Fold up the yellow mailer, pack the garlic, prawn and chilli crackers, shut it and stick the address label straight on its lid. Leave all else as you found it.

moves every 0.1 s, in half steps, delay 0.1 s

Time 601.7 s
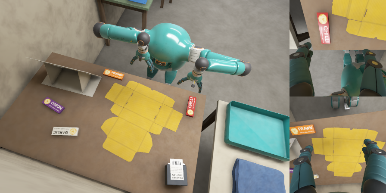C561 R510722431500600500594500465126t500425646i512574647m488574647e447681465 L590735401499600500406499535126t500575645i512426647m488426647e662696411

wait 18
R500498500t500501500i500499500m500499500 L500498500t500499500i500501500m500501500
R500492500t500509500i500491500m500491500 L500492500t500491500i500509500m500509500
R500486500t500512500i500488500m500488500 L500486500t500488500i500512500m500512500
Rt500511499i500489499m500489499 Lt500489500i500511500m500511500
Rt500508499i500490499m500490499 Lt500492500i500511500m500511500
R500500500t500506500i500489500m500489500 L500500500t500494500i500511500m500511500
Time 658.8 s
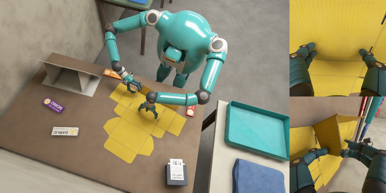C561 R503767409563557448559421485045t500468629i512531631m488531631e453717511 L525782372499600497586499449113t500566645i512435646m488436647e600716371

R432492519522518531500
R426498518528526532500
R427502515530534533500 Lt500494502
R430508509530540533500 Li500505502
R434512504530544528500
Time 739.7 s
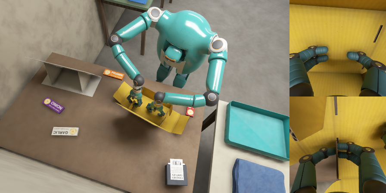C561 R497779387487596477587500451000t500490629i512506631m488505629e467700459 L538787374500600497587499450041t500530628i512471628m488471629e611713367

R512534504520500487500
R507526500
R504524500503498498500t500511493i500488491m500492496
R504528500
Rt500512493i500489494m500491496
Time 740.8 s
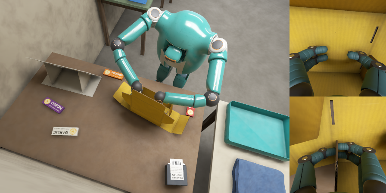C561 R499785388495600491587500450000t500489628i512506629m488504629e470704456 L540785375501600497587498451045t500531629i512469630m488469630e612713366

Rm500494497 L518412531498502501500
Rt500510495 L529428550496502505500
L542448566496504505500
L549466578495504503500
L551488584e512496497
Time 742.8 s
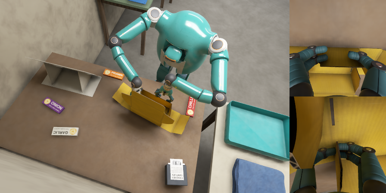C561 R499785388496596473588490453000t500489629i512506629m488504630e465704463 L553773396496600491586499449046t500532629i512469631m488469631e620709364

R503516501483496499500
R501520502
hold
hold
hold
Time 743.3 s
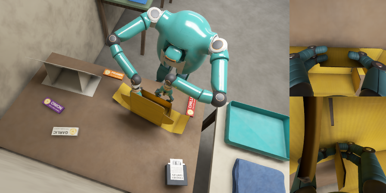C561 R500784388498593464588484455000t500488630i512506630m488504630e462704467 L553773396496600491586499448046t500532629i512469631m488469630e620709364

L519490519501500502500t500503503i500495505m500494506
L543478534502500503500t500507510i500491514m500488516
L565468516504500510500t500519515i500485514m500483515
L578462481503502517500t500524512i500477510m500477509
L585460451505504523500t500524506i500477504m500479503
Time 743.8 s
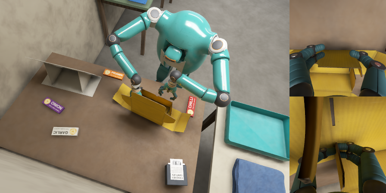C561 R500784388499593464588484456000t500489630i512505629m488504631e462704467 L561769400492599492586503448067t500541640i512458643m488456644e628707363

L584460435506504525500m500486500
L573462421506504525500t500508499
L560466408506504525500t500503499
L545468396504504526500t500501500
L535470390503506527500
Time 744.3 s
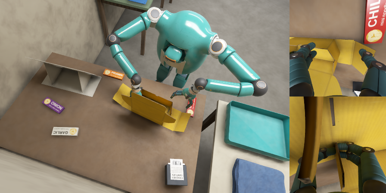C561 R500784388499593464588484456000t500489630i512505629m488504631e462704467 L582757379467594499580527446112t500565645i512436647m488436647e676682378

L518476394502506529500
L502482402502506529500
L489490426502506525500
L483498454500506519500
L487500480500504512500
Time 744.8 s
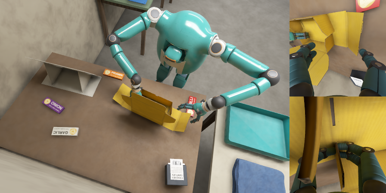C561 R500784388499593464588484456000t500489630i512505629m488504631e462704467 L584752357446584504568547443113t500566646i512436647m488435647e681679382

L494500494
hold
hold
L513514501504500507500
L528528503510500515500e517494515
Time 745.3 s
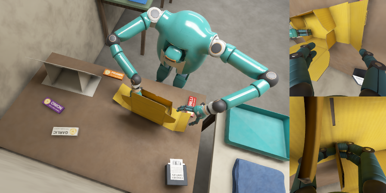C561 R500784388499593464589484456000t500489630i512505629m488505631e462704467 L582752354442581505564550442113t500566646i512436647m488435647e680680381

L539544506513502525500
L541554505516504533500
L520562509516504533500
L485560517515508531500e504598500
L458546527513508525500e497604499
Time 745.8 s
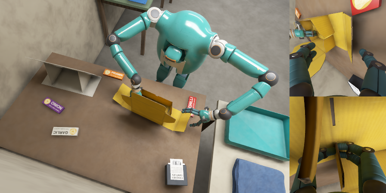C561 R500784388499593464589484456000t500489630i512505629m488505631e462704467 L590763356424563516549571449113t500566646i512436647m488435647e685686385

L447528529508504516500e491582501
L445510525504504510500e488556500
L451502527503502505500e487542499
L466492517503502505500e493524500
L482478509504502507500e500514504
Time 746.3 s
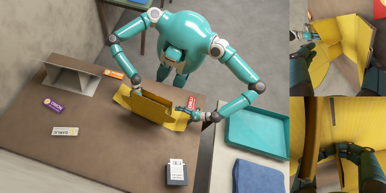C561 R500784388499593464589484456000t500489630i512505629m488505631e462704467 L576769364417550524535581453114t500566645i512436647m488435647e682708384

L485464507504504510500e505514508
L483456511506506513500e504520510
L475452513507506515500t500497501e497528507
L471456514508506516500t500496501e494534506
L467466516510506520500e486552509
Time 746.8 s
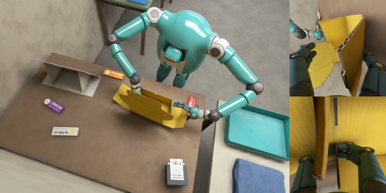C561 R499784388500593463589483458000t500489629i512504629m488504630e462704468 L572759367414541529526586455115t500568645i512436647m488435647e683712386

L463474516512508523500t500496501e478562509
L466488514510508520500e475560509
Ri500495499m500495497 L474500512508506516500e478552509
L482504509e485536507
Lt500492503e490522504
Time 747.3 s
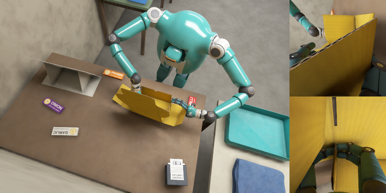C561 R499784388498592461589483457000t500488629i512504627m488503629e462705468 L565753370410524537509592462118t500571644i512436647m488435647e679725388

L484502508502502506500t500490504
Lt500488504
L486502509t500486504
Lt500485504
Lt500484504
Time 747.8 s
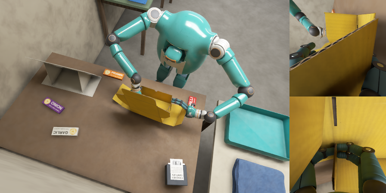C561 R499784388498592461589484457000t500488629i512504627m488503629e461705468 L565753370410524537509592462119t500572644i512436647m488435647e679725388

Lt500483505
Lt500483505
Lt500483504
Lt500483504
Lt500483504
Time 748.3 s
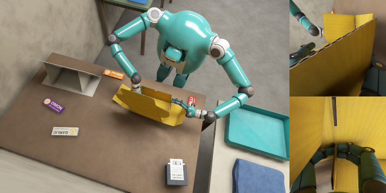C561 R499784388498592460589484457000t500488629i512504627m488503629e461705468 L565753370410525537510592462116t500569645i512436647m488435647e679725388

L490502506500502504500t500483504
L498500504498500501500
L508504497494498494500t500485503
L520510490491496486500
L525520484490494485500t500491501e518462498
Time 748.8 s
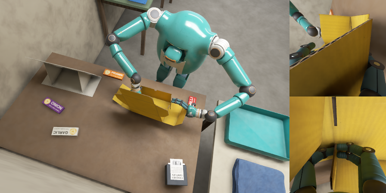C561 R499784388498592460589483457000t500489629i512504627m488503629e461705468 L566754370411529535514591460107t500560647i512436647m488435647e680722388

L529530482491494486500t500497500
L525534484493494488500t500502499
L522538486494496490500t500505499
L517540489495496489500t500506499
L515544490495496489500t500507499
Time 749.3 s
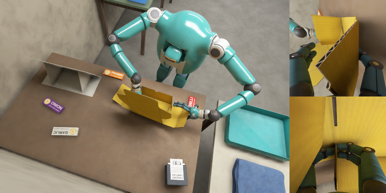C561 R499784388498592460589483457000t500489629i512504627m488504629e462705468 L573761366414543528527585455103t500556648i512436647m488435647e683716388

L519534488495496492500t500506499
L525526487496498493500t500506499
L525514487t500504499e508488502
Rt500509496i500494499m500493496 L520506487
L514502491
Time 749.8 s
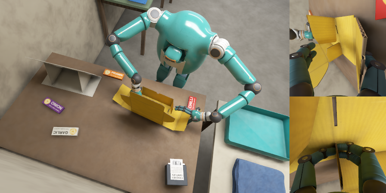C561 R500785388497592460589484457000t500489628i512504628m488505630e462705468 L578769363417550524534581452112t500565646i512436647m488435647e685715389

L505500497
hold
hold
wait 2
R510516494506530501500
R519514488509558504500
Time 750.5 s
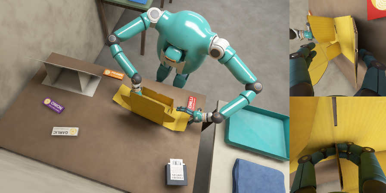C561 R499784388495592461588485454000t500489628i512504628m488505630e463706466 L580769362417550524534581452113t500566646i512436647m488435647e685715389

R521514484514558503500
R515514486515546502500
R510514489517540501500
R507516489517538501500
R507518489516536499500e543508463
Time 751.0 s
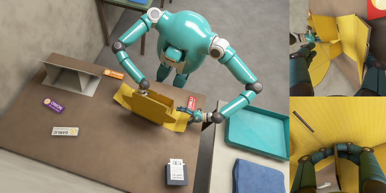C561 R503785385479595477561494421000t500489629i512502628m488505629e472709455 L580769362417550524534581452113t500566646i512436647m488435647e686715389

R504520491514530496500e537508472
R501524494508518497500
R499526498504508500500
R498526501
hold
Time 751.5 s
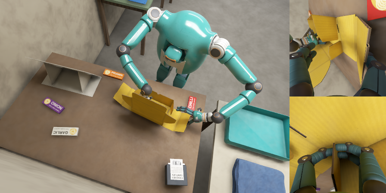C561 R504785383477597490543501410000t500489628i512501626m488505629e479709449 L580769362417550524534581452113t500566646i512436647m488435647e685715390

hold
hold
L493498500
L488492503
L489482505502500503500
L490472504503502505500t500499500
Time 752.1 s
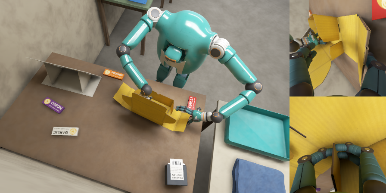C561 R504785383478597490543501410000t500489628i512501626m488505629e479710449 L579768363417549525534581453114t500567645i512436647m488435647e685715389

L488466503504502507500
L486466504504502507500t500498500
L483470506504504507500
L481470507505504508500t500496501
L483476506504502507500
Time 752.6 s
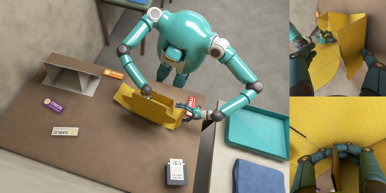C561 R504785383478597490543501410000t500489628i512501626m488505629e479710449 L576758365414543528528585455116t500568645i512436647m488435647e685714389

L486484504503502505500
L489492502t500495502
hold
Lt500495501
hold
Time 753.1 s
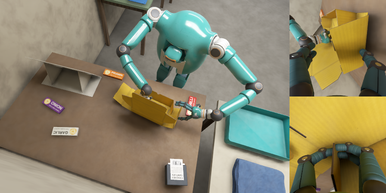C561 R504785383478597490543501410000t500489628i512501626m488505629e479710449 L574756366414541529526586456113t500566646i512436647m488435647e685714389

hold
hold
L489500505503502505500
L479498508505504511500t500498501e490520499
L471496514510506515500t500498501
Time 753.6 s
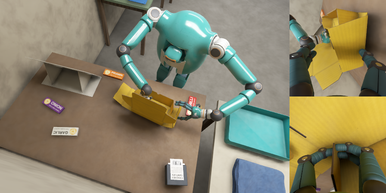C561 R504785383477597490543501410000t500489628i512501626m488505629e479710449 L573755366413539530524586456112t500565645i512436647m488435647e685715389

L460496518512508519500
L452504525514508522500t500499501
L452510525514508522500t500502500
L465504515508506516500t500502500
L475502509505502508500t500502500
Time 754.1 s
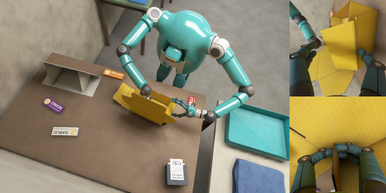C561 R504785383478597490543501410000t500489628i512502626m488505629e479710449 L564753371410524537509592462111t500564646i512436647m488435647e679724389

hold
hold
L497502499t500501500
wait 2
L511500491499500498500
L524498485497498495500
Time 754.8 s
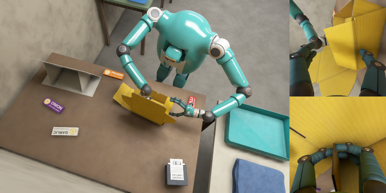C561 R504785383477597490543501410000t500489628i512502626m488505629e479709449 L562753372410522538507593463114t500566646i512436647m488435647e677727389

L538500478494494487500t500499500e529454498
L546502476489492479500
L548504472486490474500t500499500
L547502473486490471500
L542490473485488469500
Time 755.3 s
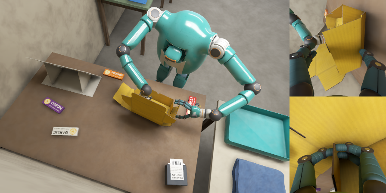C561 R504785383477597490543501410000t500489628i512502626m488505629e479710449 L573754367412538530523587457113t500566646i512436647m488435647e685714389

L537478476485488469500
L529476482487490473500
L519480485490494480500
L509488492495496489500
hold
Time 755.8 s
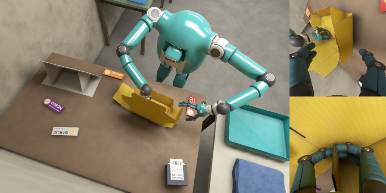C561 R504785383478597490543501410000t500489628i512502626m488505629e479710449 L582749361423562516548572450113t500566646i512436647m488435647e689691388

hold
hold
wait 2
L498502497
hold
L498504497
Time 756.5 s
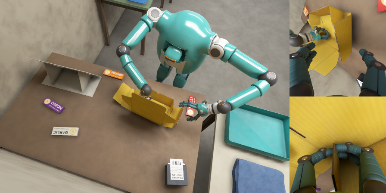C561 R504785383477597490543501410000t500489628i512502626m488505629e479710449 L583749361424563515549571450113t500566646i512436647m488435647e688689388

hold
hold
hold
R500522504503492498500 L495488503501500490500t500492500i500507500m500508500
R498522508504484495500 L491472508502498480500t500488500i500511500m500512500
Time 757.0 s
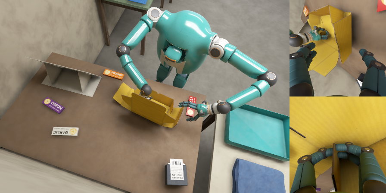C561 R504785383478597490543501410000t500489628i512502626m488505629e479710449 L582749361425564515550571450113t500566646i512436647m488436647e688690388

R495520510505478492500 L485456514502494470500i500510500m500511500
R492518514506474491500 L481450522503494460500t500493500i500510500m500511500
R491516515506474491500 L477458531502494458500t500495499i500511499m500512498
R490516514506474494500 L473476543500494460500t500495500i500511498m500512495
R490516511507472496500 L467498556500494462500t500494500i500511492m500512489
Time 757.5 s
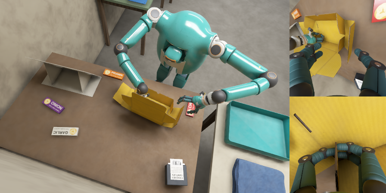C561 R503785384488599489562499421000t500490628i512505628m488505629e475709453 L579738367448585513572551453081t500552645i512453647m488455646e682683382

R489516512507470496500 L463514568499496465500t500492498i500513485m500512486
R489518512505470497500 L460524575499496468500t500491494i500511486m500511489
R489518512506472498500i500493498m500494498 L458528576499496468500t500491491i500510491m500510494
R488518510506472498500 L460534575496498472500t500490488i500510497m500510498
R488518510508472497500 L463540573494498475500t500489489i500505499m500505499e385532468
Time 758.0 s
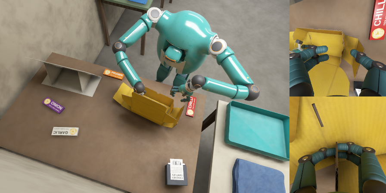C561 R502785386494599491582500442000t500490628i512505628m488504629e472708456 L568744388479598507587522455046t500537636i512473630m488474631e652696365

R488518510506474498500 L467550571490498480500t500491493i500505500m500505500
R489518509505478497500 L470556564488498484500t500493497i500504500
R491518508503488498500i500492496m500496498 L470560561488500489500t500495499
R494518506503496501500 L473562558487500491500t500495500
L478566547489500493500t500496500i500500499
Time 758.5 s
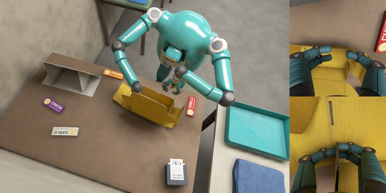C561 R500785388497600492589499455000t500490628i512506629m488503629e471708457 L561757404492600497589506454030t500526629i512478630m488479631e629705363

L482568531491500494500t500494499i500502499m500503499
L484560508495500496500t500500499i500501500m500501500
L486546485t500497499i500504500m500503499
L482528469t500501501i500499501m500499500
L480512461t500499501i500499501
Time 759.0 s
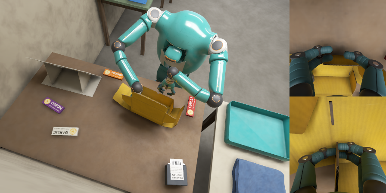C561 R500785388497600493589500455000t500490628i512506628m488503629e471708456 L556773406496600491589499454023t500522629i512481630m488481630e618715366

L480502461t500500501m500498501
R496518505501498497500 L482502464
R494518506494498490500i500491496m500496500 L489502479
R494516506484496482500e472512541
R494516506478496481500t500507497i500489494m500496499e467514549
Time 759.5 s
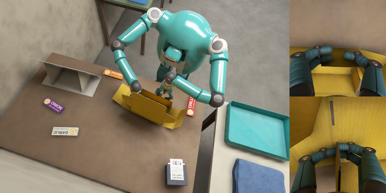C561 R500785388502599488590493456000t500490627i512506629m488504630e470709458 L553773399496600491589500454025t500522629i512480631m488480630e619714366

R496516505476496484500 L498502497500498500500
R498514504476498496500
R499514503475498506500t500507497i500493498m500493496 Lm500499500
R499514503477498508500
R500514504479498508500
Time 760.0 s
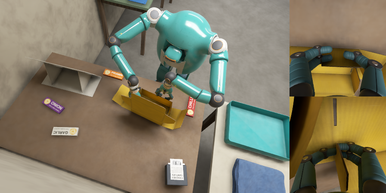C561 R500785388506594466590481461000t500491628i512506628m488504631e462710469 L553773399496600491589500454025t500522629i512480631m488480630e619714366

R502516503487498506500 Lm500499501
hold
R502520503490500504500
hold
hold
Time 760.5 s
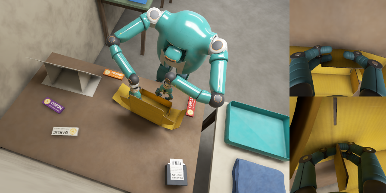C561 R500784387504593463591481462000t500490629i512506630m488504631e461710471 L553773399496600491589500455025t500522630i512480631m488479631e619714366

L504498510m500499500
L510492520
R499520503 L513478527
L513462525m500501500
L518446505502500503500
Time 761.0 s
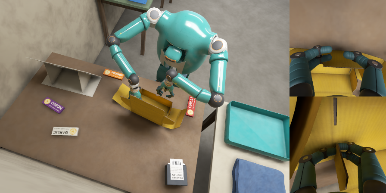C561 R500784387505593463591480463000t500490629i512506630m488504631e461710471 L555769403496599491589500455025t500522630i512479631m488478631e619713366

L525436480506500506500
L533438451511502510500
L541446429514502515500
L547454418513502518500
L551460416511502521500
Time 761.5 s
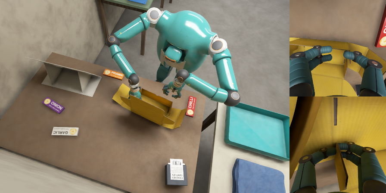C561 R500784387505593463591480463000t500490629i512506630m488504631e461710471 L563754393486599499588512454025t500522630i512479631m488480631e636703363

L555472415510504527500
L563484415508504535500
L567496415506506539500
L567504415502506541500
L558516423502506541500
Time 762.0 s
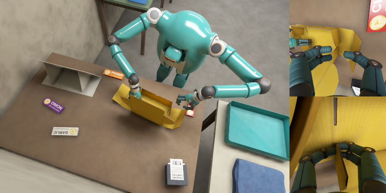C561 R500784387505593463591481463000t500490629i512506630m488504631e461710471 L579749370458590509578542453025t500522630i512479631m488480631e674689376

L548532434502506541500e543468542
L539554445502508541500e526514522
L532574454502510541500
L517588470507510541500
L494586487506510536500
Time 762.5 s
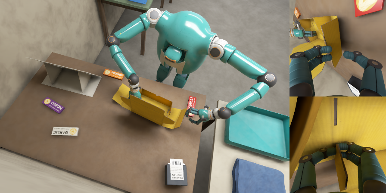C561 R500784387505593463591480463000t500490629i512506630m488504631e461710471 L590764355425563518549572452025t500522630i512479631m488480631e687696386

L481574503505508527500
L476552511505506516500e482572505
L482528509503502508500e486532500
L490510504e494510499
hold
